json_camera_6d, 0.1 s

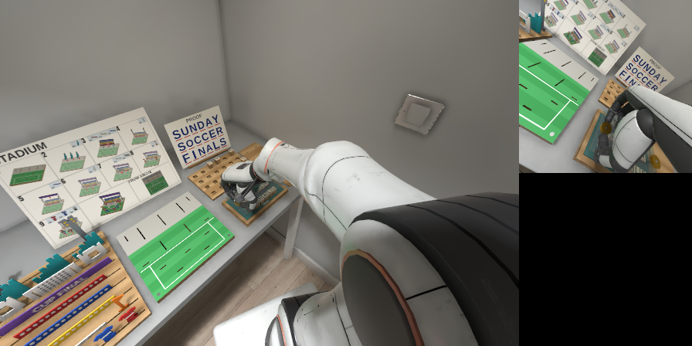R -68 101 751, 0 72 70, -72 -48 50, 15, tips 24 41 155, 25 91 156, 9 63 98, -14 59 88, -31 58 80. Camera 637, 0 -72 -70
{"arm": {"position": [-0.068, 0.101, 0.751], "rotation": [-0.695, 0.501, -0.516, -0.719, -0.483, 0.501], "gripper": 0.015, "thumb": [0.024, 0.041, 0.155], "index": [0.025, 0.091, 0.156], "middle": [0.009, 0.063, 0.098], "ring": [-0.014, 0.059, 0.088], "little": [-0.031, 0.058, 0.080]}}

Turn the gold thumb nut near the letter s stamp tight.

{"arm": {"position": [-0.068, 0.101, 0.751], "rotation": [-0.696, 0.501, -0.515, -0.719, -0.482, 0.501], "gripper": 0.012, "thumb": [0.011, 0.044, 0.155], "index": [0.038, 0.087, 0.156], "middle": [0.009, 0.063, 0.098], "ring": [-0.014, 0.059, 0.087], "little": [-0.030, 0.058, 0.080]}}
